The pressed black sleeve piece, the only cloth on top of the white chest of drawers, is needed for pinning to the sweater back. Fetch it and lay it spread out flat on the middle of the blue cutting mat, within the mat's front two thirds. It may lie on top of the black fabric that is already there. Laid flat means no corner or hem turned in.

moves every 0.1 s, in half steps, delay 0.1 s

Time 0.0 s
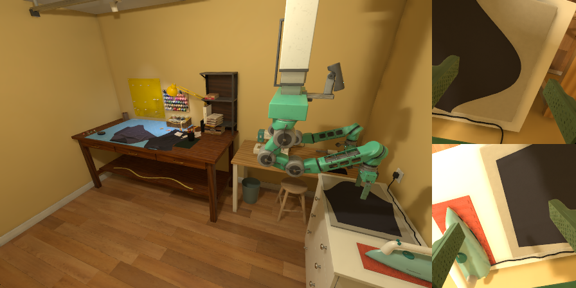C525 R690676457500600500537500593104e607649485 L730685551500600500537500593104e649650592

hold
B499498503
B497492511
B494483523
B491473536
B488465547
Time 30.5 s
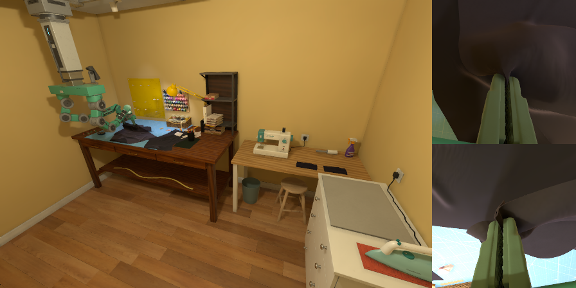C525 R224702835508598518407500538003e199670736 L183702851507598519593500463003e104652782

R466566405483500508500 L466566408481500507500
R466562415482500505500 L467564410481500507500
R468562416482500505500 L468562416484500506500
R471560422487500506500 L469560421487500506500
R474556429490500505500 L472554428490500505500
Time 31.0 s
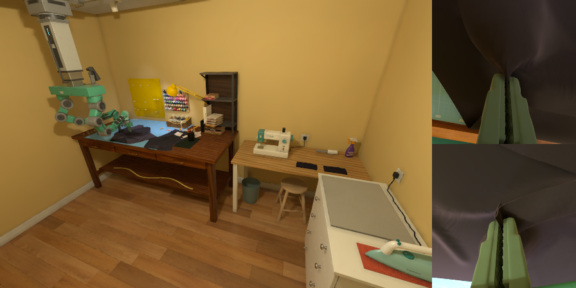C525 R215720811501600504407500538003e195673719 L174720827501600504593500462003e095658774

R475550439491498504500 L478550438491500504500
R478546448 L480546449
R481544462496500502500 L487544461497500501500
R486542474 L493542470
R488540490500500500500 L504540483
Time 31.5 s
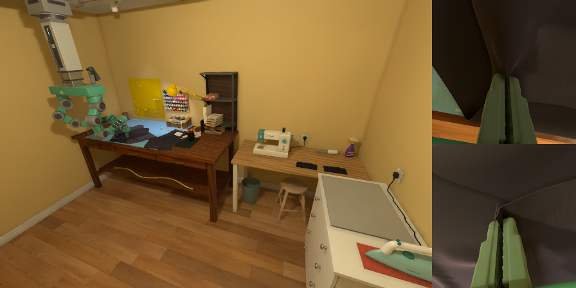C525 R210730801500600500407500538003e193674709 L170730817500600501593500462003e089661769

R487538499 L509538489498500499500
R487536501 L511536493
R489532502 L510532495
R492524502 L508524495
R494516501 L503516495
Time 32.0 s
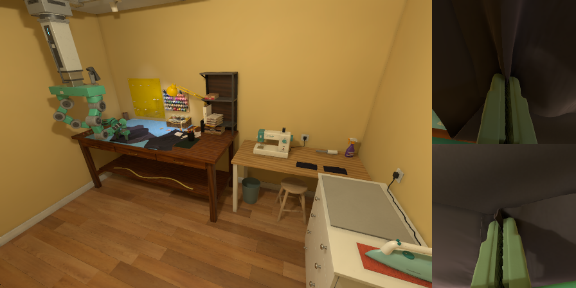C525 R208738802500600500407500538003e194675708 L173738815500600500593500462003e090663770

R497514498
L497512498
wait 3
R500512496500500500513 L494512498500500500513
R504512493500500500526 L491512499500500500526
R507512493 L487512501
R511512490500500500539 L483512504501500503538
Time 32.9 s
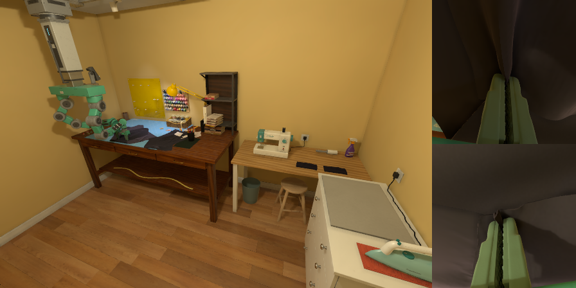C525 R208738802500600501407500538003e194675707 L173738815501600500593499462006e090664770

R515512488 L481510504
R519512486498500499540 L482512503500500500540
R521510485497500498540 L479512503
R522508483497500498540 L479514503501500503534
R525504483498500499540 L476514504
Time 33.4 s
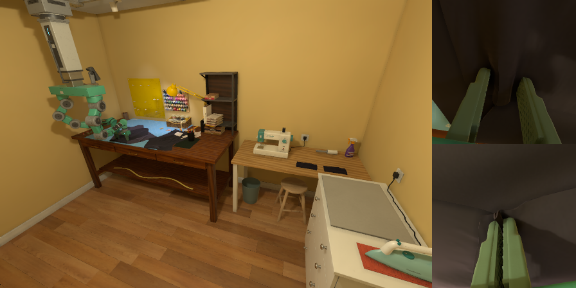C525 R211738801500600501407500538005e193675707 L169737817502600500593498462041e087663769

R528504482498500499540 L473514504
R528504482498500499540 L473514504
R527504484497500498538 L473514504501498503500
R520506487 L471514505
R515504488 L473510504
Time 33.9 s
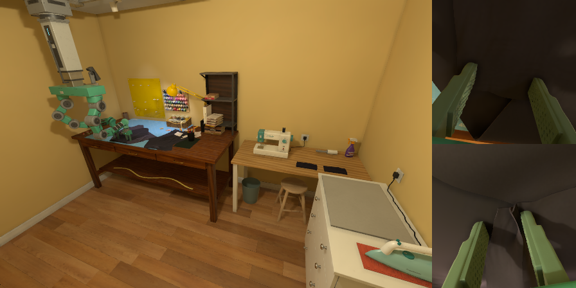C525 R217736798499600501408498538051e191675707 L165736819502600500593498462062e085663767

R509494489 L480496502
R503480492499500497500 L484480499
R500450496 L490448501
R504422500 L499422502
R503412502 L503412502
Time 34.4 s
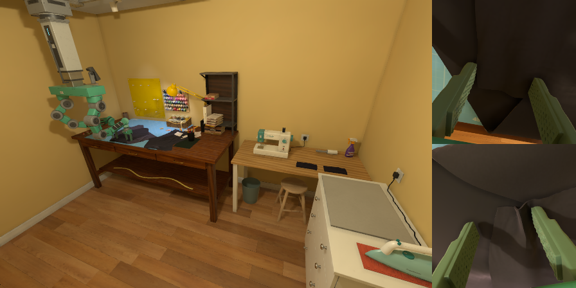C525 R218729797500600501407499538063e191673706 L162729819501600500593500463063e084660766

R500420500 L500420500e503492502
R498438499 L500438500e505502503
R500456500 L500456500e505508503
R500478500 L498480499
hold
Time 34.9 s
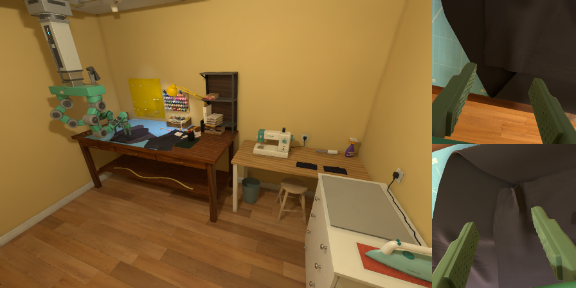C525 R218713797500600501407500538063e191670708 L162712819501600500593500462063e084660766

hold
R500502500
hold
R500506500500500500460 L500506500
R500516500500500500460 L503514499
R502528501500500500460 L506524499
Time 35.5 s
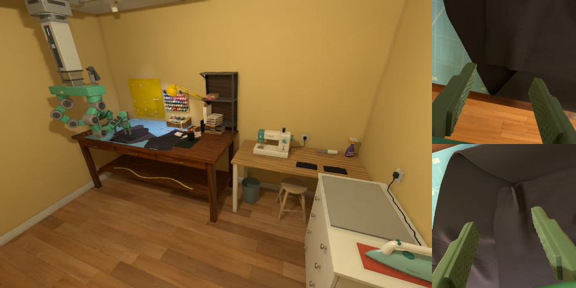C525 R218714797500600500407500538063e192671708 L162714819500600500593500463063e084660766

R501536503 L510532499
R502540504 L514536497
R502544504 L517538496
R502542504 L517536496
R502540504500500500460 L515534498
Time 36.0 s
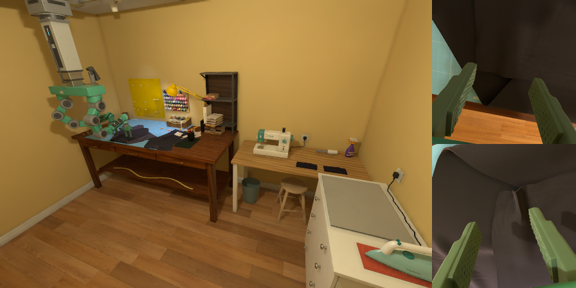C525 R218724798500600500407500538049e191673708 L166722819500600500593500463063e086663768

R500536504500500500460 L513532499
R501534503500500500460 L510530499
R499532502 L506528499
R500530500 L503526499
R500528500 L500526500
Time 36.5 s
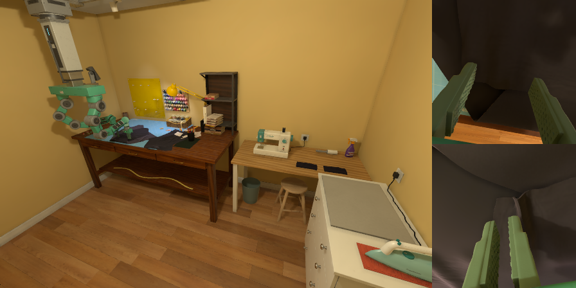C525 R218732798500600500407500538004e191675708 L168730818500600500593500463063e087665768

R501528498 L500524500
R502526501 L498524499
R500522500 L500520500
R500518500 L502516501
R500512500 L500512500
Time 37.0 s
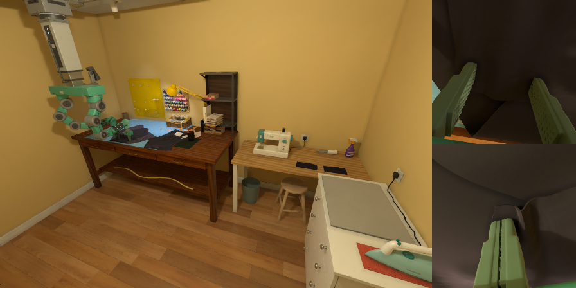C525 R219738798500600500407500538000e191675708 L168735818500600500593500462063e087666769

R503508499
R505508496
R510508495
R518508490
R523508486
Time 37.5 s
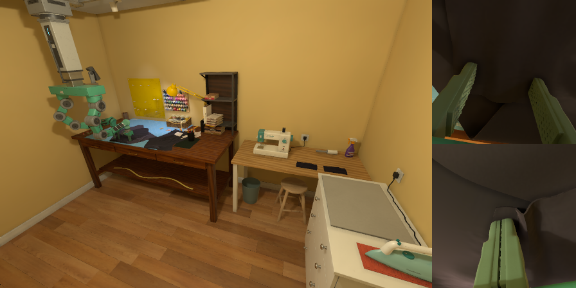C525 R220739798499600501407499538000e191675708 L168735818501600500593499462063e087667768

R524508484
R524508484
R527508484
R524508484
R520508487
